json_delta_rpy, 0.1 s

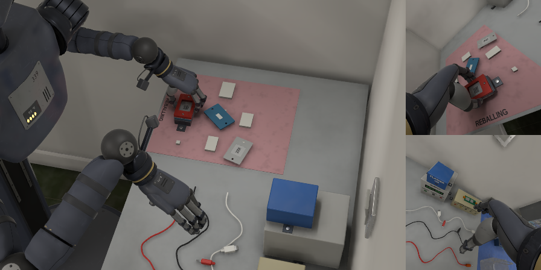R 523 -88 281, 0 0 -100, 100 0 0, 96, tips 15 -12 123, 21 106 124, 4 106 125, -13 107 122, -28 104 102. L 305 372 36, 1 1 -100, -98 -21 -1, 47, tips 15 -15 124, 24 -77 125, 6 -78 125, -10 -43 56, -22 -42 50. Base. Camera 950 -743 1539, -29 54 -79, 91 42 -4

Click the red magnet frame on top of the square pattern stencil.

{"left": {"position": {"x": 0.0, "y": 0.0, "z": 2.2}, "grip": 0.34}}
